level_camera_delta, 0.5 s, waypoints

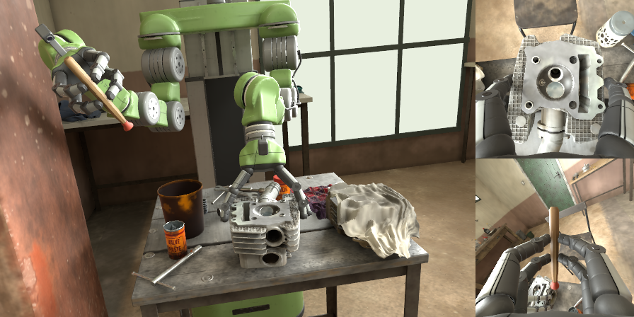R -228 45 572, 52 26 -81, -80 50 -35, 7, tips 18 -12 146, 18 11 146, -18 11 145, -18 -12 145. L 29 321 648, -1 90 -44, -100 0 3, 126, tips 19 82 142, 18 -68 146, -18 -82 142, -18 87 139. Base. Camera 398, -3 29 96, 100 9 0

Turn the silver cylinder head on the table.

R500500500500500500493t500524487i500464477m500466478r501537476 L499500500500500500486t500466509i500554501m500547509r500451512 B500500500
